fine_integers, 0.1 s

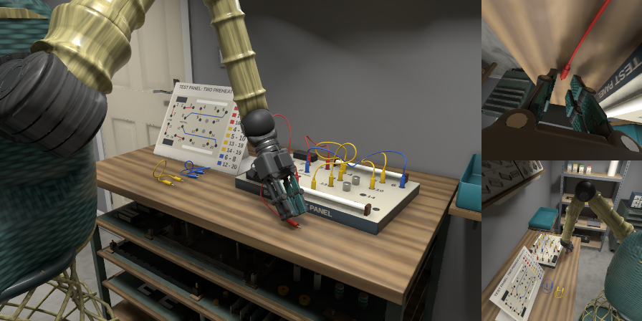R 526 -343 43, -13 -60 -79, 98 -20 0, 26. Base. Camera -119 -817 441, 67 67 -33, 70 -71 -2
52607,-34266,4323,20374,16713,-7082,2626,0,0,0

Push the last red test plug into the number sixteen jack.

52624,-34257,3153,20333,16696,-7037,2626,3,0,0
